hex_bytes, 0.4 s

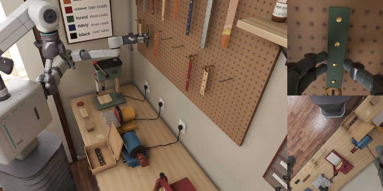R -327 456 743, 0 100 0, 33 0 94, 126, tips 0 -75 146, 12 74 147, -12 74 147. L 24 587 1466, 91 0 42, -42 0 91, 24, tips 0 22 145, 12 -20 147, -12 -20 147. Camera 1232, 0 60 80, 100 -1 0

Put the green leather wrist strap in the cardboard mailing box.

80080080080080080000080080080080080080080080080076F7FD798800800800ED0800800800800800800800800800
